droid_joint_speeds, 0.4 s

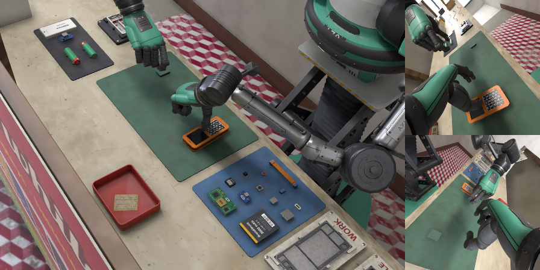R joints 43 61 -23 101 102 -92 -62, 448 -274 95, -1 0 -100, 0 100 0, 27, tips 16 17 107, 16 76 108, 7 43 74, -10 40 66, -21 39 59. L joints 58 13 -57 96 64 -77 -22, 434 -110 35, -1 1 -100, -6 100 1, 56, tips 15 -11 124, 24 -82 125, 7 -82 125, -10 -40 66, -21 -39 59. Torso joints 219. Base. Camera 926 532 886, -42 -51 -75, -81 59 5

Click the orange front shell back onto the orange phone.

[0.00, 0.00, 0.00, 0.00, 0.00, 0.00, 0.00, 0.71, 0.000, 0.000, 0.000, 0.000, 0.000, 0.000, 0.000, 0.000, 0.000, 0.000, 0.000, 0.000, 0.000, 0.000, 0.000, -0.01, 0.00, -0.01, -0.01, -0.01, 0.01, -0.01, 0.42, 0.000, 0.000, 0.000, 0.000, 0.000, 0.000, 0.000, 0.000, 0.000, 0.000, 0.000, 0.000, 0.000, 0.000, 0.000, 0.000, 0.000, 0.000, 0.000]
